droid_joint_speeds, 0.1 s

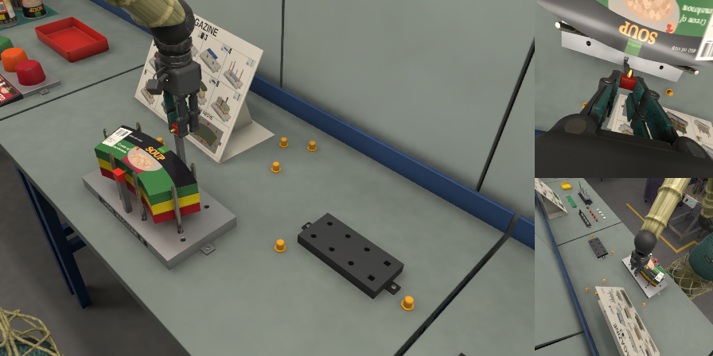R joints 149 11 24 110 -29 -48 26, 678 -97 181, -1 0 -100, -18 98 0, 21. Torso joints 605. Base. Camera 341 -927 784, 42 63 -65, 83 -55 1

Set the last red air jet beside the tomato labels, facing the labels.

[-0.02, -0.02, -0.03, 0.07, -0.02, 0.10, 0.02, 0.91, 0.000, 0.000, 0.000, 0.00]
